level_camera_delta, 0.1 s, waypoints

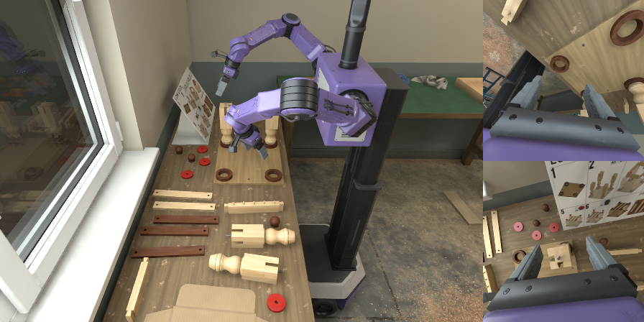R -100 592 1362, -43 90 1, 3 1 100, 84. L 57 711 1025, 35 89 29, -68 3 73, 81. Base. Camera 897, 0 60 80, 100 0 0

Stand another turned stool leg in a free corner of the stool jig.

R500500500 L477524430500521496500 B500500500
